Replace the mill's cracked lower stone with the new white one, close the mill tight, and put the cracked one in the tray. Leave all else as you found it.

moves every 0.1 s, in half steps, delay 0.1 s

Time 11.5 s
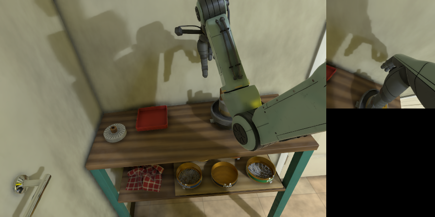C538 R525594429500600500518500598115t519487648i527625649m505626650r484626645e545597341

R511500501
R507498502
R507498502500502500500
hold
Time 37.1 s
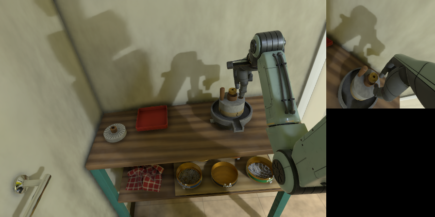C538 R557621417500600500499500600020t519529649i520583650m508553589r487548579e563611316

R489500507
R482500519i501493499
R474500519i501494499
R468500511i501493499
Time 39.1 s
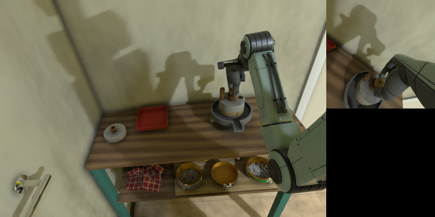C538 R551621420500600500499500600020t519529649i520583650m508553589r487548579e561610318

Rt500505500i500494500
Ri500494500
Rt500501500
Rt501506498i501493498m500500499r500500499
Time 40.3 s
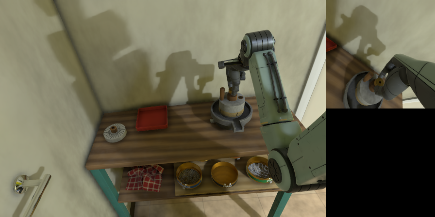C538 R550620420500600500495500600012t519534648i521577650m508553582r487548573e562610319

R502498499500448500500
R500496500500448500500m500501497r500501497
R500496500500450500500
R500498500501450502500
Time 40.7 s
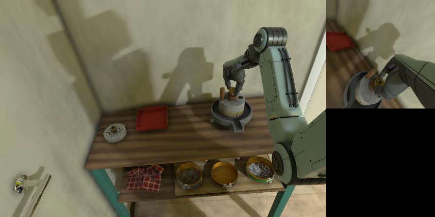C538 R551619420501600500459500591012t519534648i521577650m508553577r487550570e565609322

R500498500499450502500r500502499
R500498500498462501500
R500498500500482500500
R500500500
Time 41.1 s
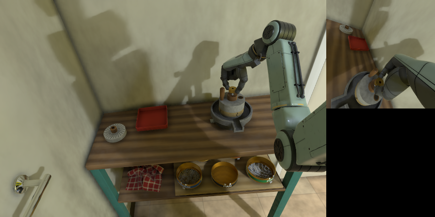C538 R550619420500600500430500571012t519534648i521577650m508554576r487552568e568606329

hold
hold
R500478500
R500456500
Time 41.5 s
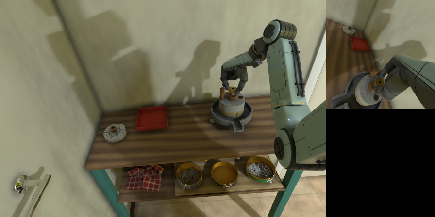C538 R550619420500600500429500570012t519534648i521577650m508554576r487552568e568606329

R495442495500504500500
R487442489500506500500
R472456480500510500500
R457480468498512501500
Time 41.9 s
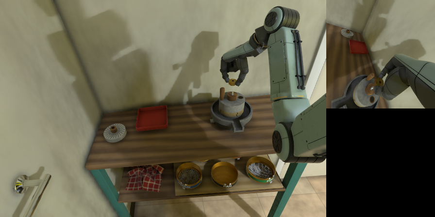C538 R549608419500600501430500572012t519534648i521577650m508554576r487552568e568604334

R440510454498514501500
R430532446500516500500
R426548445500516500500
R431558448500516500500
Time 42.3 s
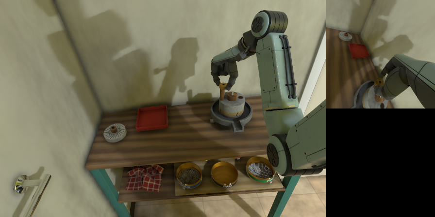C538 R539608411500600500437500578012t519534648i521577650m508554576r487552568e562608324

R440572454500516500500
R451584461500514500500
R461594471500514500500
R472598478501514502500
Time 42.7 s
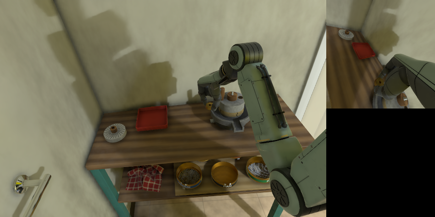C538 R524622401500600500448500585012t519534648i521577650m508554576r487552568e559613306

R482602486501512502500
R489600490501512502500
R495582495501510502500t504517495
R499562498502508499500
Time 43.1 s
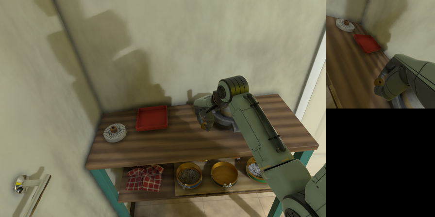C538 R518647396500600499458501591012t519534648i521577650m508554576r487552568e562615293

R500542500
R500530500
R501514502
hold
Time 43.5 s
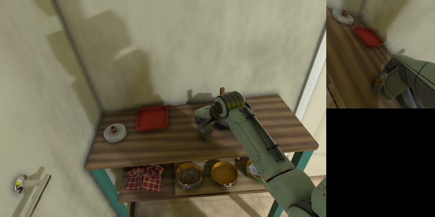C538 R518657396500600500461500592012t520534648i521577650m508554576r487552568e563615290

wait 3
R500502500
hold
hold
R500500500t502513497i502487497
Rt501504499i501496499
R500498500t500499500i500501500
hold
R500498500t500499500
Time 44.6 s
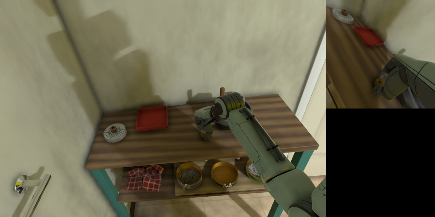C538 R518658396500600500461500592014t520533648i521578650m508554576r487552568e563615290

R500494500i500500499
R500476500t500497500i499502500
R500456500500502500500t500493500i499508500m500499504r500498503
R501438502500506500500t500490500i499511500m500498508r500497507
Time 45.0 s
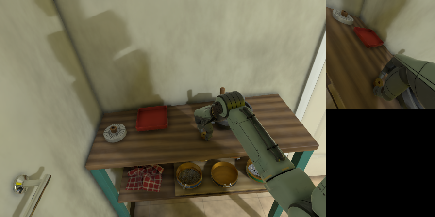C538 R518655396500600500461500592016t520531648i520580649m508554576r487552568e563615291

R501430502500508500500t500489500i500512500m500498509r500497508
R502438501500508500500t500489500i500511500m499500507r500499507
R502454501498506501500t500489500i500511500m499501505r500500505
R501476502t500491500i500508500m500501504
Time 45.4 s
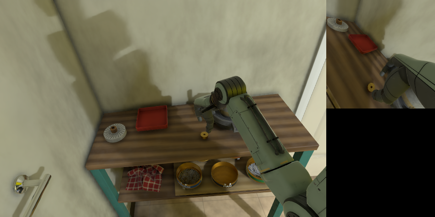C538 R518643396500600501465499594032t520521648i520592650m508552584r487549575e561615294

Ri500505500r500500502
R500500500
hold
hold
Rt500497501i501504501m499500505
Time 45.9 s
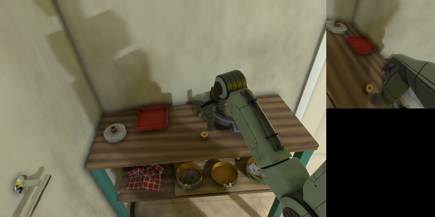C538 R519638396500600500467500594048t520510648i520602650m508553589r487549579e561615295

Rt499491501i504512501m498504525
Rt500483500i507517500m498529549
Rt500481498i508515499m500557551
Ri506510499m502566533
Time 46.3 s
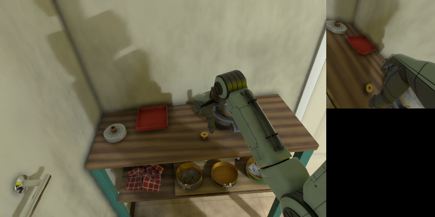C538 R519638396500600500467500594075t519497649i525617651m507567629r487549579e561615295

Rt500493499i504506499m502542510
Rm501522501
hold
hold
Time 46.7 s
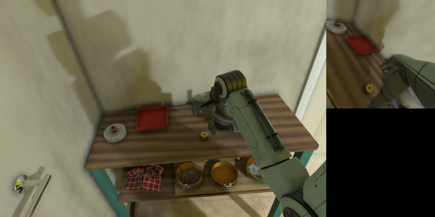C538 R519638396500600500467500594115t519487647i530625649m508624650r487549579e561615295

R500474500500504500500t500502500i500499500m500497500
R502444501500508500500t500505501i500495501m500493500
R505422505500510500500t500508501i500493500m500490500
R511412510500512500500t500509501i501493499m500489500
